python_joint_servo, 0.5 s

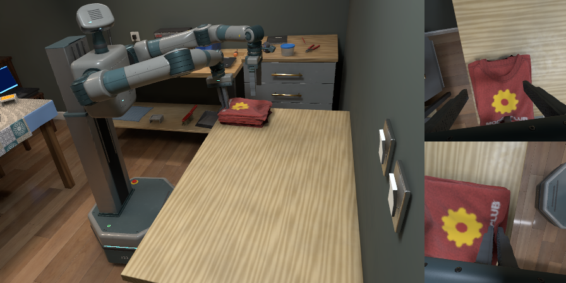R joints 104 2 -107 87 -82 74 2, 605 94 859, 12 -2 -99, -98 14 -12, 9. L joints 100 12 -92 54 -82 95 34, 764 93 956, 0 0 -100, -15 -99 0, 126. Torso joints 589. Base. Camera 866 -1427 1572, -20 84 -51, 98 17 -10
right.servo_j([1.819, 0.029, -1.872, 1.526, -1.432, 1.296, 0.032])
right.gripper.move(0.009)
left.servo_j([1.751, 0.205, -1.610, 0.942, -1.429, 1.665, 0.595])
left.gripper.move(0.126)
torso.move(0.589)
base.move(0.000, 0.000, 0.000)

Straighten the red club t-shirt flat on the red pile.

right.servo_j([1.814, 0.029, -1.872, 1.504, -1.429, 1.299, 0.009])
right.gripper.move(0.006)
left.servo_j([1.751, 0.204, -1.610, 0.940, -1.429, 1.665, 0.594])
